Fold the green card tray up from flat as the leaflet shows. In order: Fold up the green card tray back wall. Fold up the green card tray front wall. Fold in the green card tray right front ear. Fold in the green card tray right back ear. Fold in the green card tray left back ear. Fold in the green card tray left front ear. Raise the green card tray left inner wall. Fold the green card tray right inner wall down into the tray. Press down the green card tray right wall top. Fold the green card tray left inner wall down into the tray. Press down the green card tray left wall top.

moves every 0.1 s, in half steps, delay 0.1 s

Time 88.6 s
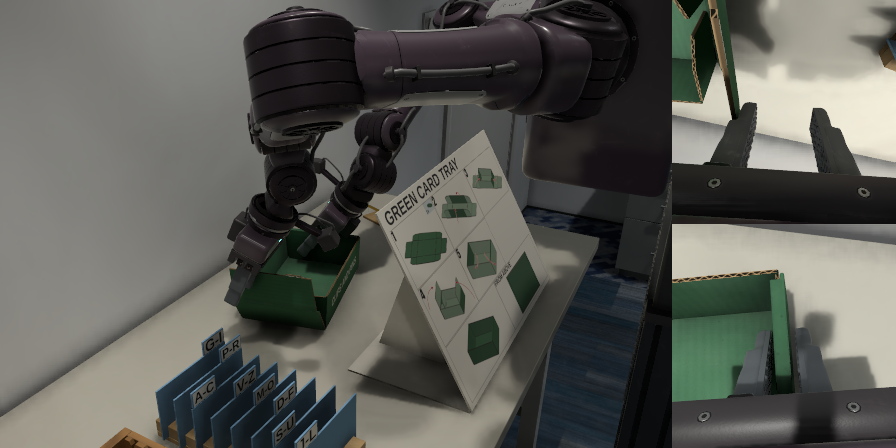C525 R479650536440578517528501596018e558550578 L458629465459590512472500404045e489532389

L514478541504500516500
L516486549504500516500
L518492556505500513500
L517506550505500513500
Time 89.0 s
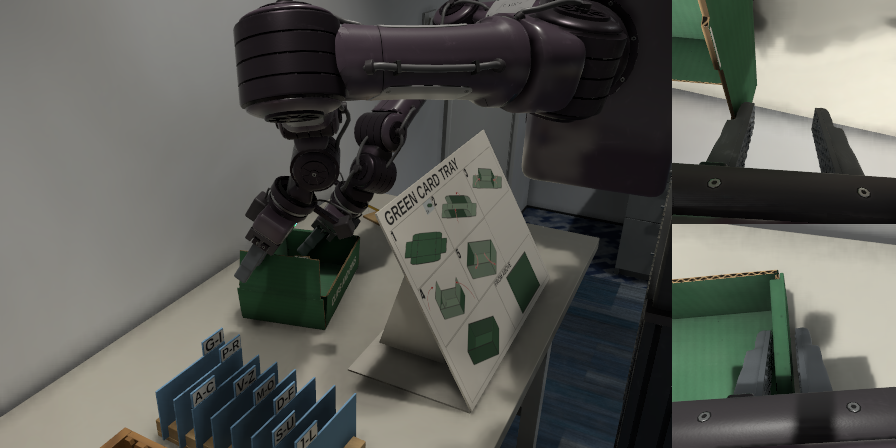C525 R479649536440578517528500596018e558550578 L461625475449585515472500404045e486531397

L515516540503500514500
L514522533503502514500
L513528532503502514500
L510536526502500508500
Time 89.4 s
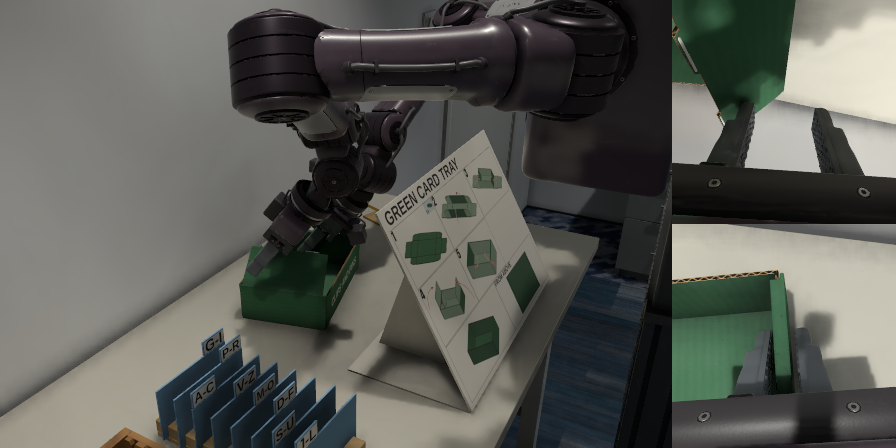C525 R479649536440578517528500596018e558550578 L464629483440578518472500404045e482535409

L508542518e495520532
L504544511e499516526
L503546505
L502544503
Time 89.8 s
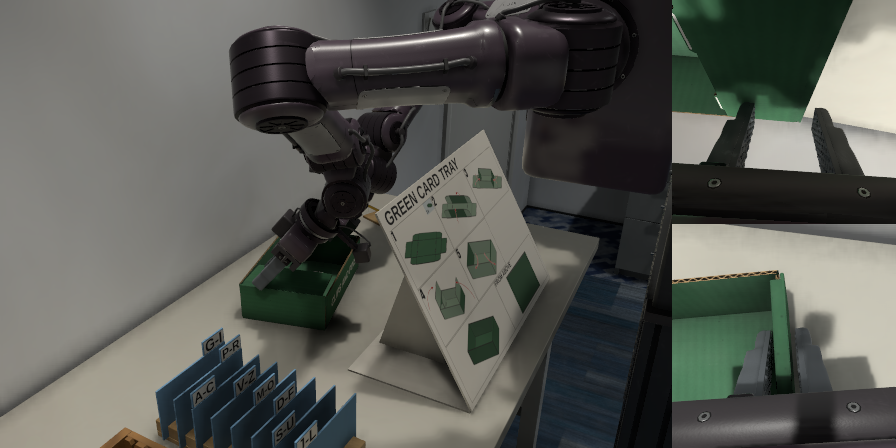C525 R479649536440578517528500596018e558550577 L465637487438576518472500404045e481539416

L502538503
L503524501
hold
hold
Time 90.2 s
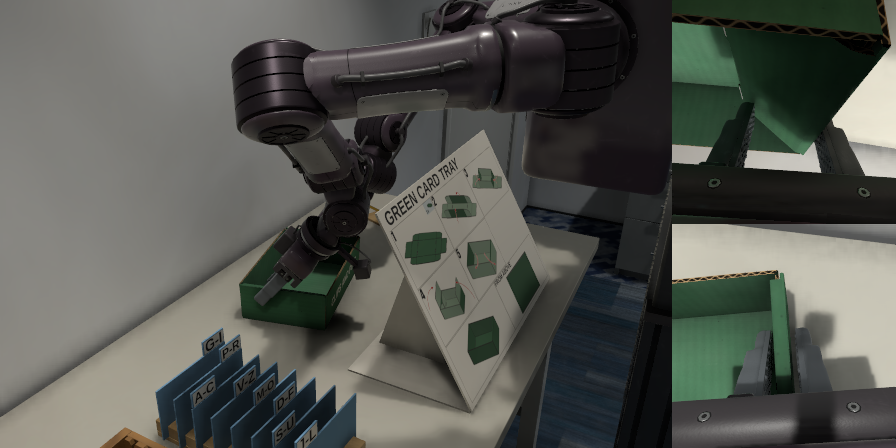C525 R479650536440578517528500596018e558550577 L465644488438576518472500404046e481543419

L499506494500500500462
L497510490
L496510484
L495508482e502504483
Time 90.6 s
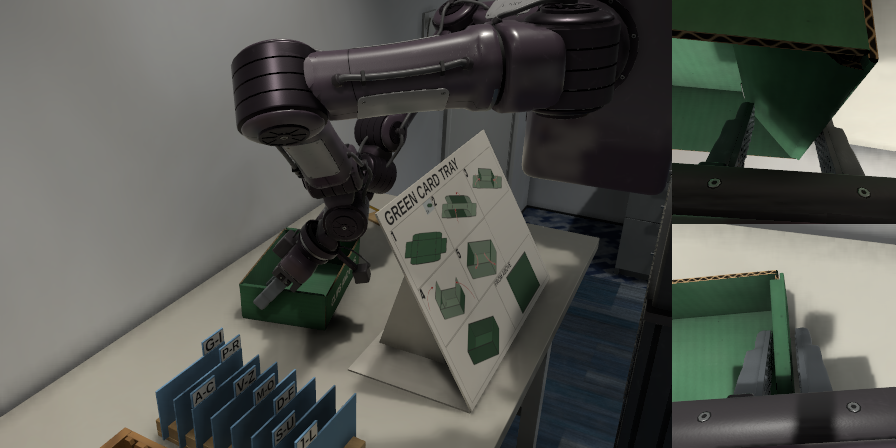C525 R479649536440578517528500596018e558550577 L465646487438576519472501404046e481543418

L495506487e504510482
L497502490e503510485
L497496495498500501500e501504493
hold
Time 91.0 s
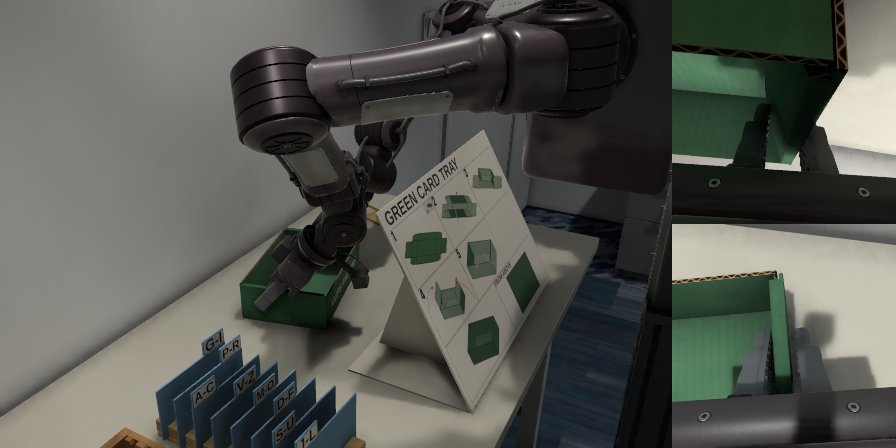C525 R479649536440578517528500596018e558550577 L464647485438576519472502404020e482544414

L498496497
hold
L499498498
hold
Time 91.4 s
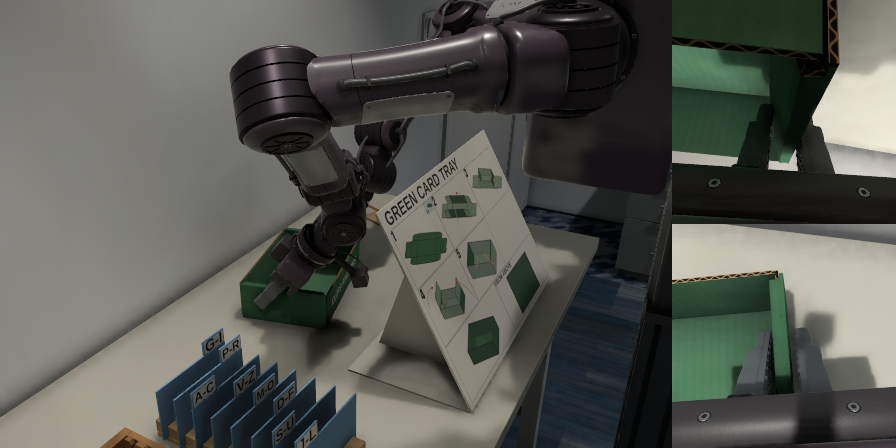C525 R479650536440578517528500596018e558550577 L464646484439576520472502404017e482544413

hold
hold
hold
hold
